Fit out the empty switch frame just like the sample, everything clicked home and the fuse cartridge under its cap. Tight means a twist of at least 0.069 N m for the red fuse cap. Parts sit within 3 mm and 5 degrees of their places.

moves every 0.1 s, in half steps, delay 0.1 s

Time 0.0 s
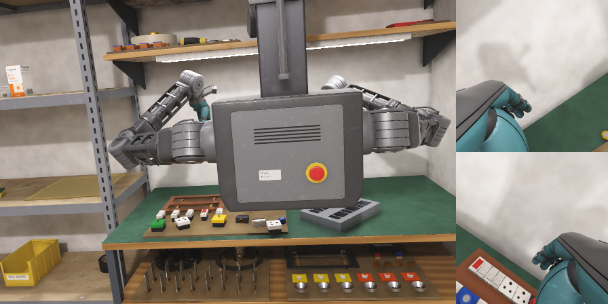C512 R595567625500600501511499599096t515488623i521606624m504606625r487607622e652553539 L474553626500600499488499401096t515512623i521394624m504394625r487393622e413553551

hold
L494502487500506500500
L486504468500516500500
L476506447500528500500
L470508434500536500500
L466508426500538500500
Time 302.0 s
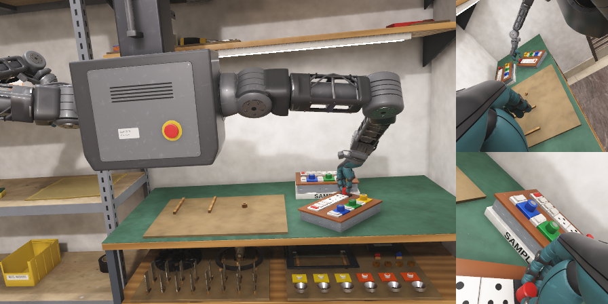C512 R603614591500600499488501599011t514535623i524563625m506559624r490543556e597521491 L366528563499600501400499495096t515512623i521394624m504394625r487393622e316495481

R499502498500544500500t504522491
R499502498499544498500
R499502498500546500500
R500502500500548500500
R500502500500548500500
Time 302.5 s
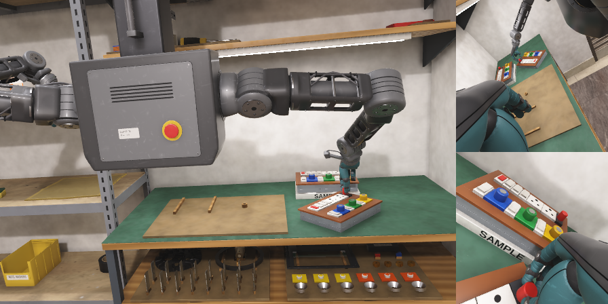C512 R602614591500600500528500596011t514535623i525563625m505559624r490543556e597519490 L366528564499600501400499495096t515512623i521394624m504394625r487393622e316495481

R498502501499556498500
R498502501499576498500
R498502501500596500500m501493497
R498502501502606499500e490540553
R498500501500610497500
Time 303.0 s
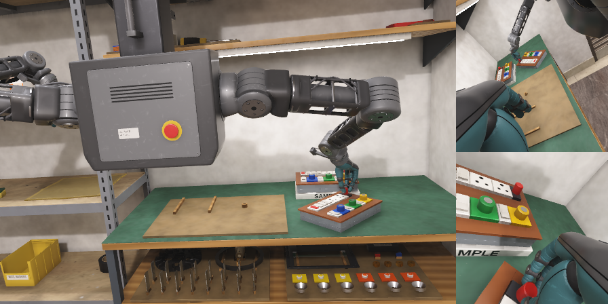C512 R602614591499600500581501558011t514535623i525562625m506559624r490543556e596524494 L366528563499600501400499495096t515512623i521394624m504394625r487393622e316495481

R498500504499610498500
R498500504499610498500t505522491
R498500504499610498500
R500500503499602498500
R500500503500562500500
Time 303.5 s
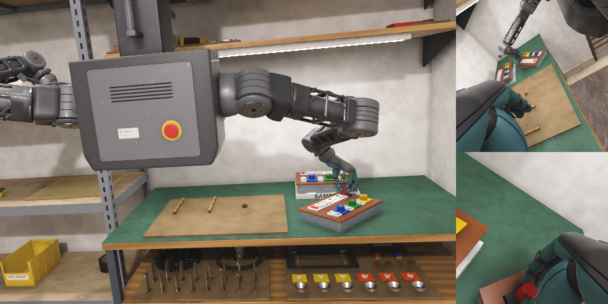C512 R602614591500600501593500464011t514534623i525562625m506559624r490543556e590537512 L366528563499600501400499495096t515512623i521394624m504394625r487393622e316495481

R501500502498524501500
R501500502498504501500
hold
Rt504515495i497490497m500495498
Rt501505499i499497499m500498499
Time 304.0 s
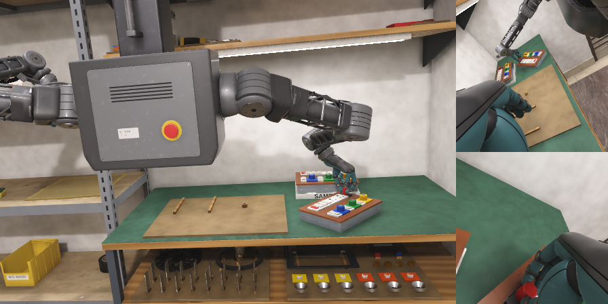C512 R601614591500600500585500447011t515534623i525562625m506559624r490543556e587540518 L366528563499600501400499495096t515512623i521394624m504394625r487393622e316495481

Rt500499500i500501500m500501500
R501500502t500497500i501503500m500503500
Rt500495500i500505500m500506500
Rt501491500i499508500m500510500r500498505
Ri499504500r500498506
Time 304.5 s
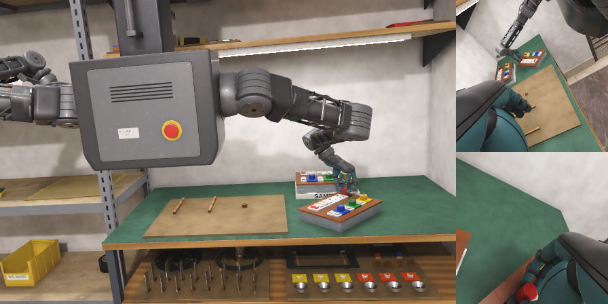C512 R602614591500600500585500447020t514530624i525567625m506564624r490543556e587540518 L366528563499600501400499495096t515512623i521394624m504394625r487393622e316495481

Rt500496501m500504501r500498507
Rr500499505
R500500500500494500500r500500504
R500500500500480500500
R503500497500444500500e524470464
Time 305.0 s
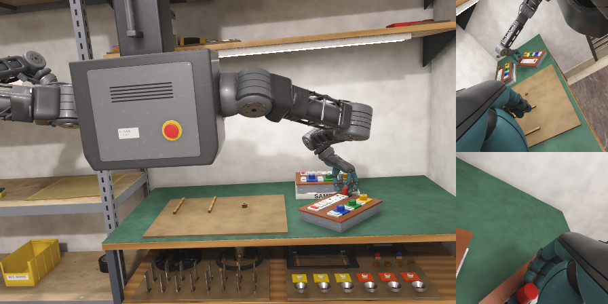C512 R602614592500600500587500451030t515524625i524570625m506570625r490540565e587540518 L366528564499600501400499495096t515512623i521394624m504394625r487393622e316495481

R502500496501410502500
R503500495500394503500
R502500496500392503500
R502502499501392502500
R502500499501392502500
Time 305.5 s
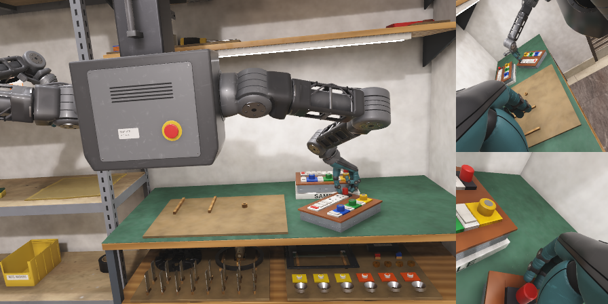C512 R602614591500600500591500540030t515524625i524570625m506569625r490540566e595527499 L366528563499600501400499495096t515512623i521394624m504394625r487393622e316495481

R502500499501396502500
R503500500501402502500
R501500502500420503500
R503498503501440502500
R503498503501452502500
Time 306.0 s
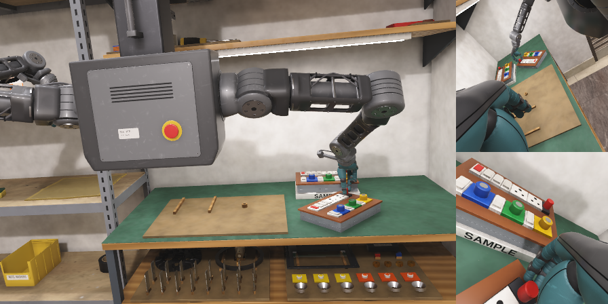C512 R602614591500600499540501592030t515524625i524570625m506569625r490540566e597520491 L366528563499600501400499495096t515512623i521394624m504394625r487393622e316495481

R503500500501456502500
R503500500500456500500
R503500500500456500500
R501500502500456500500
R500500500500456500500
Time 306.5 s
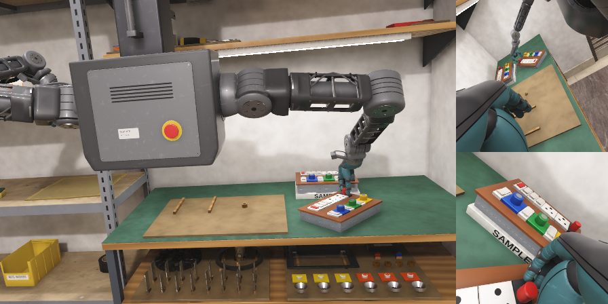C512 R603614591500600499497501600030t515524625i524570625m506569625r490540566e597520491 L366528563499600501400499495096t515512623i521394624m504394625r487393622e316495481

R498500501500456500500
R498500501500452503500
R500500503500438503500
R500500503501426502500
R498500504500416500500
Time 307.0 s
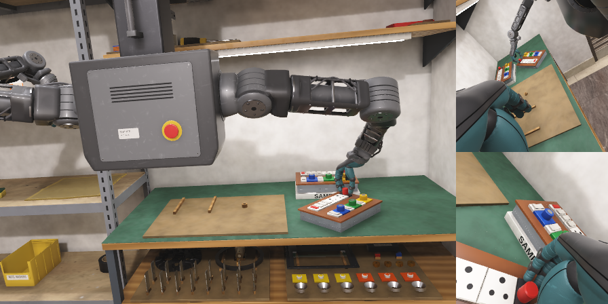C512 R603614591500600499454501589030t515524625i524570625m506569625r490540566e596524494 L366528563499600501400499495096t515512623i521394624m504394625r487393622e316495481

R500500503500406500500
R498498504500396500500
R498500504500392500500
R497500503500390500500e448528621
R498500501498390501500
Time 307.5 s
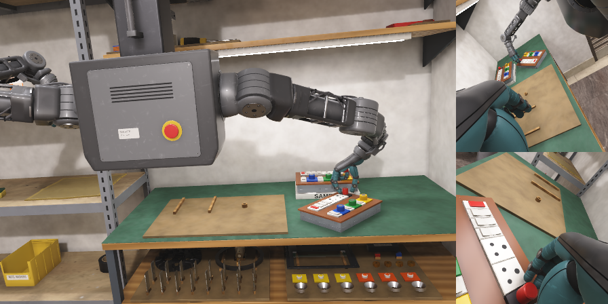C512 R602614592500600501401500510030t515524625i524570625m506569625r490540566e587538520 L366528563499600501400499495096t515512623i521394624m504394625r487393622e316495481

R501496502499410498500
R498498501497452497500
R503500497497486497500
hold
Rt500507500i500489500m500489500
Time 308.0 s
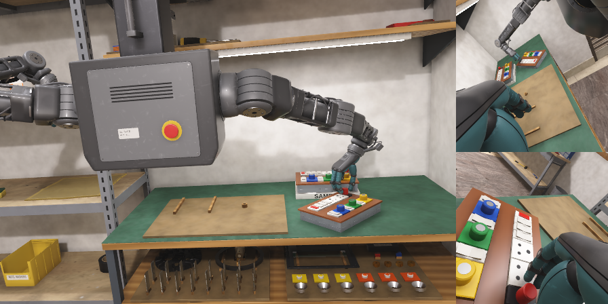C512 R603614592500600500405500470030t515524625i524570625m506569625r490540566e579538534 L366528563499600501400499495096t515512623i521394624m504394625r487393622e316495481

hold
Rt500507500i500494500m500494500
Rt500506499i499500499m500497499
Rt501507498i499495498m500497498
Rt502515495i498489497m500492497r500500497
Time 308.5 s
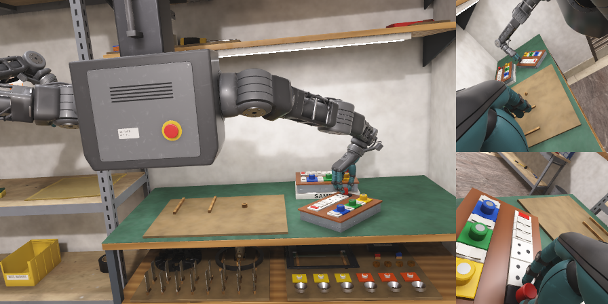C512 R602614592500600500405500470015t515532625i524564626m506561625r490540566e579538534 L366528563499600501400499495096t515512623i521394624m504394625r487393622e316495481

Rt502517494i498487497m499491496
Rt502517494i498488496m499491496r500500497
R503500500500520500500t502516494r500500497
R503502500500562500500t502515495i498489496m500493497e541492434
R503502497500596497500t502514495i498490497m500495498r500500497
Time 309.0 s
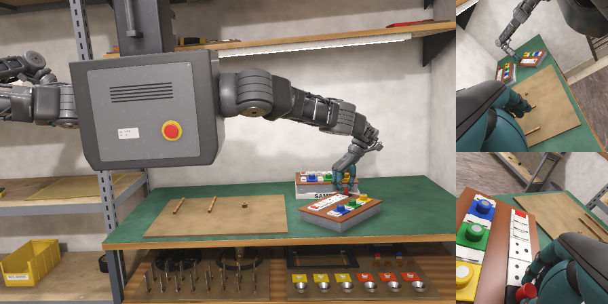C512 R602614592500600500402500480011t514533624i525562625m506558624r490540562e580539533 L366528564499600501400499495096t515512623i521394624m504394625r487393622e316495481

R503502495500608497500t502517494i497488496m500495498r500500497
R502502496502612499500t503519493i497486496m500493497
R502502496501612502500t504521492i497485495m500492496r500501497
R500500494501604502500
R499500496500590500500
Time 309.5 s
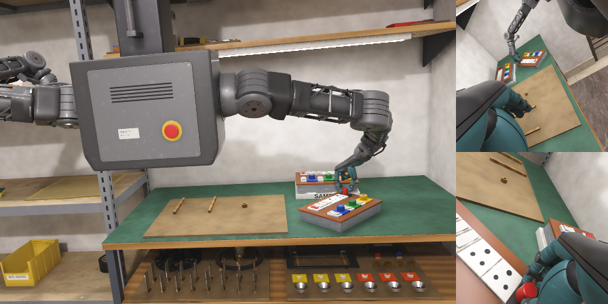C512 R603614592500600499428501570011t514534624i525562626m506557624r490541557e593532504 L366528563499600501400499495096t515512623i521394624m504394625r487393622e316495481

R499502496500580500500t504520493m500492497r500501499
R499502496500570500500t504519493m500493497
R499502496502558499500t504518494i497486496r500502499
R497502497500548500500t504516495i497488496m500494498
R497502497500544500500t503515495m500495498
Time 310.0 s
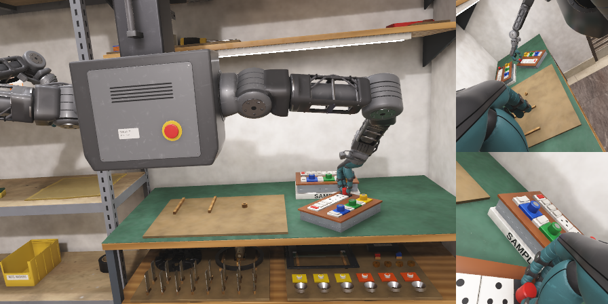C512 R603614591500600500484500599011t514534624i525562626m506557624r490543556e596522492 L366528564499600501400499495096t515512623i521394624m504394625r487393622e316495481

R497502497499542498500t503514495i497489496
R497502497499542498500t503512497i498490497m500497499
R497502497500546500500
R497502497500548500500t503513496i497488496
R497502497500548500500t504512496i497489496
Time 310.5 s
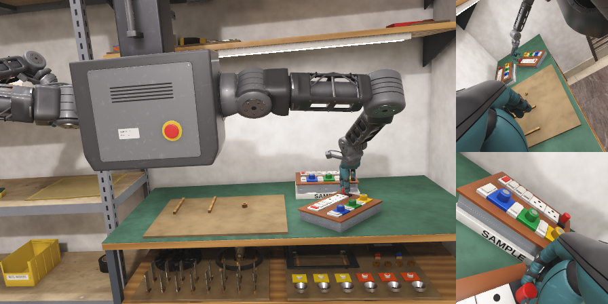C512 R603614591500600500524500597011t514533624i525562626m506558625r490544555e597519490 L366528564499600501400499495096t515512623i521394624m504394625r487393622e316495481

R497502500500548500500t503510497i498491497m500497499
R497502500499564498500
R497502500499588498500t503512497i498489497e496524532
R497502500499604498500t503513496
R496500501500608497500i497489496
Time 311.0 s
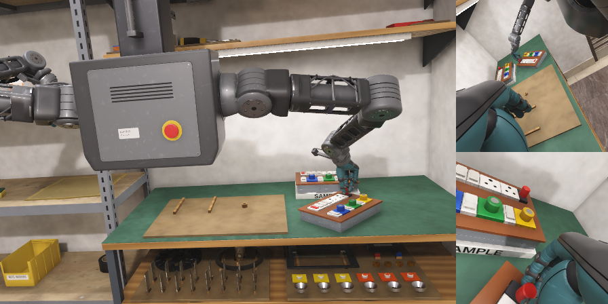C512 R602614591499600500576501565012t514532624i525561626m506557625r490544555e596523493 L366528563499600501400499495096t515512623i521394624m504394625r487393622e316495481

R496502501499610498500t504512497i498490497
R497500503499610498500
R497500503499612498500
R498500504499610498500t504511497i498491497m501499499e462548582
R497500505499582498500t504510497i498492497
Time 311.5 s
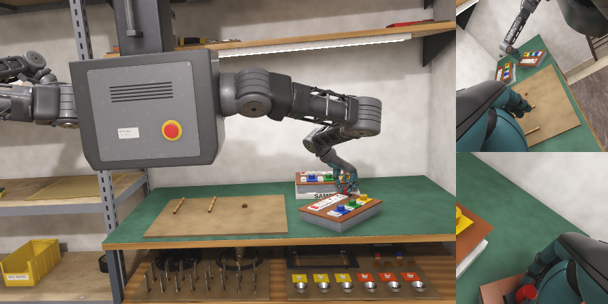C512 R602614591500600501596501472012t514532624i525561626m506557625r490544555e591536510 L366528563499600501400499495096t515512623i521394624m504394625r487393622e316495481

R497500503497540500500t504509498
R498500501i498493498
Rt505511497i498491497m500497499
R500500503500500500500t504508498i498492498m500498500
Rt502504499i499496499m500499500
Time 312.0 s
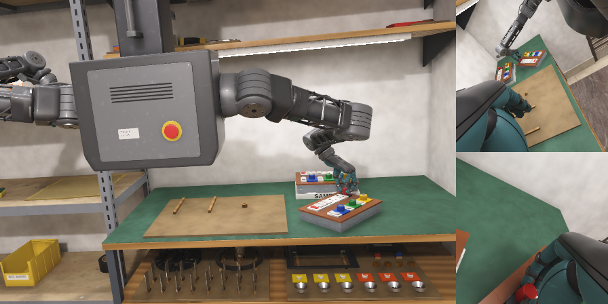C512 R602614591500600500585500447013t514532624i524561626m506558625r490544555e587540518 L366528563499600501400499495096t515512623i521394624m504394625r487393622e316495481

Rt500499500i500500499m500501500
R500498503t500497500i500502500m500502500
Rt500496500i500504500m500505500
Rt501492500i500509500m500510500r500499503
Rt501494500i499507500m500511500r500497506
Rt501497500i499504500m500507500r500497507
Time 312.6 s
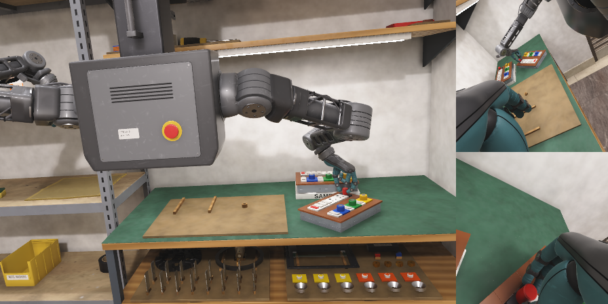C512 R602614592500600500585500447023t514527624i524566626m506564625r490543556e587540518 L366528563499600501400499495096t515512623i521394624m504394625r487393622e316495481

Rm500502500r500498506
Ri500499499m500499500r500499505
Rr500500503
R499502498500496500500
R499502498500490500500
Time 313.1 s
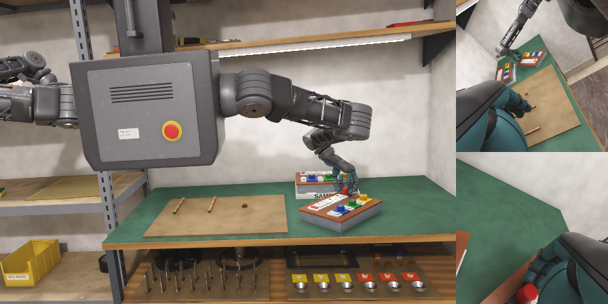C512 R602614592500600500585500447030t515524624i524569625m506570625r490540565e587540518 L366528563499600501400499495096t515512623i521394624m504394625r487393622e316495481

R502500499500464500500
R504500499500426500500
R503500497500402503500
R500502494500394503500
R502500499501394502500
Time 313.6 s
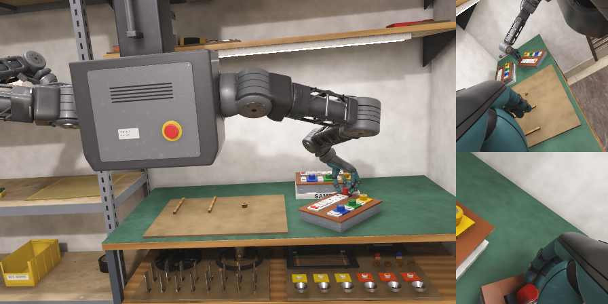C512 R602614591500600500600500491030t515524624i524569625m506570625r490540566e592535509 L366528563499600501400499495096t515512623i521394624m504394625r487393622e316495481

R502500499501394502500
R502500499501392502500
R503500497501392502500
R502500499501408502500
R503500500501432502500
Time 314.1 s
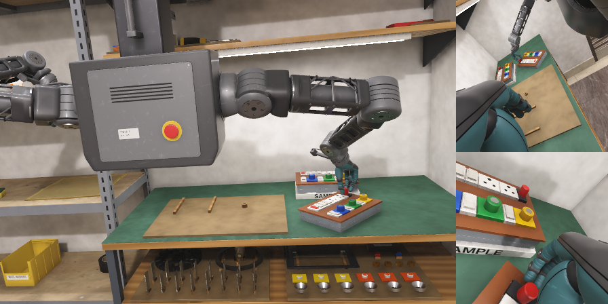C512 R602614591500600499564501577030t515524624i524569625m506570625r490540566e596522492 L366528563499600501400499495096t515512623i521394624m504394625r487393622e316495481

R504500502501446502500
R501500502500450503500
R503498500500452500500
R503500500500454500500
R503500500500456500500
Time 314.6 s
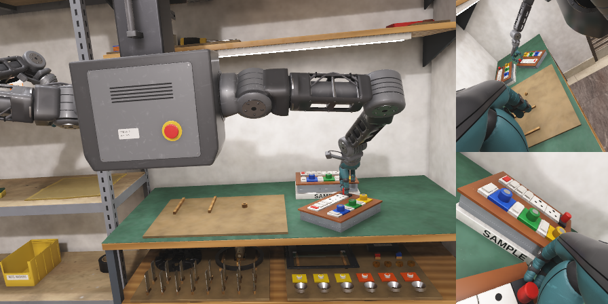C512 R602614591500600499516501599030t515524624i524569625m506570625r490540566e597519490 L366528563499600501400499495096t515512623i521394624m504394625r487393622e316495481

R500500503500456500500
R498500501500456500500
R498502501498452501500
R500500500498442501500
R498498504501434502500
